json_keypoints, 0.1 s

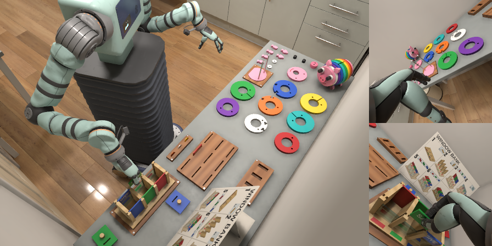R 242 -502 145, 1 -5 -100, 87 -50 4, 0, tips 13 31 104, 18 42 105, 4 45 106. L 341 216 139, 0 0 -100, -100 0 0, 81, tips 13 10 103, 18 -89 104, 3 -90 105. Base. Camera 535 -814 1023, -18 54 -82, 96 28 -3
{"right": {"points": [240.6, -495.9, 265.3, 233.7, -496.6, 145.1, 251.1, -506.6, 145.8], "thumb": [13.3, 31.1, 104.1], "index": [18.0, 42.3, 105.5], "middle": [3.9, 45.1, 105.6]}, "left": {"points": [341.1, 215.5, 259.3, 290.7, 215.6, 139.3, 391.3, 215.6, 139.2], "thumb": [12.7, 10.3, 103.3], "index": [17.8, -89.0, 104.3], "middle": [3.4, -89.5, 105.2]}, "base": [0.0, 0.0, 0.000]}

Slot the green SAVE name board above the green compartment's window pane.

{"right": {"points": [239.7, -489.5, 261.3, 233.9, -496.5, 141.2, 251.6, -506.8, 142.7], "thumb": [15.1, 41.1, 101.0], "index": [17.7, 38.5, 103.5], "middle": [4.0, 42.7, 104.6]}, "left": {"points": [341.0, 215.8, 259.3, 290.5, 215.8, 139.4, 391.1, 215.8, 139.2]}}
